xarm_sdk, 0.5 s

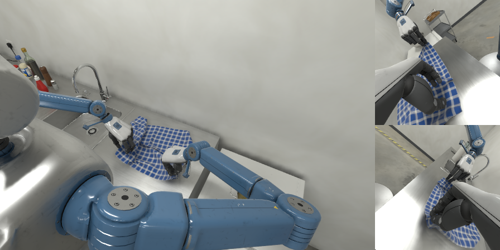R 498 -129 175, 1 2 -100, 0 100 2, 0, tips 22 55 177, 34 67 177, 7 66 176, -14 61 80, -31 59 72. L 519 217 146, 0 -1 -100, 0 100 -1, 48, tips 21 -32 177, 33 -101 178, 9 -101 178, -14 -57 94, -30 -56 85. Camera -10 -437 1149, 63 29 -72, 45 -89 3
right.set_servo_cartesian([498.3, -128.6, 174.6, 179.0, 0.6, 180.0])
right.set_gripper_position(0)
right.move_thumb(21.7, 54.8, 176.6)
right.move_index(33.9, 66.7, 177.0)
right.move_middle(7.3, 65.6, 175.9)
right.move_ring(-14.4, 60.6, 79.6)
right.move_little(-31.0, 59.3, 72.1)
left.set_servo_cartesian([519.3, 216.7, 146.1, -179.3, -0.2, 179.9])
left.set_gripper_position(297)
left.move_thumb(21.1, -32.1, 176.7)
left.move_index(33.3, -100.8, 178.0)
left.move_middle(8.7, -101.1, 178.2)
left.move_ring(-13.9, -57.0, 93.6)
left.move_little(-30.5, -55.9, 84.7)

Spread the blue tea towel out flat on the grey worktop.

right.set_servo_cartesian([498.2, -128.9, 174.6, 179.1, 0.5, 180.0])
right.move_thumb(25.6, 88.5, 162.0)
right.move_index(28.8, 53.5, 171.2)
right.move_middle(7.1, 53.7, 168.8)
right.move_ring(-14.7, 60.6, 79.8)
right.move_little(-30.3, 59.2, 72.1)
left.set_servo_cartesian([526.3, 230.4, 148.6, -179.6, -0.3, 180.0])
left.set_gripper_position(298)
left.move_thumb(21.1, -31.8, 176.7)
left.move_index(33.3, -100.2, 178.0)
left.move_middle(8.7, -101.2, 178.2)
left.move_ring(-14.0, -56.9, 93.6)
left.move_little(-30.1, -55.6, 83.9)
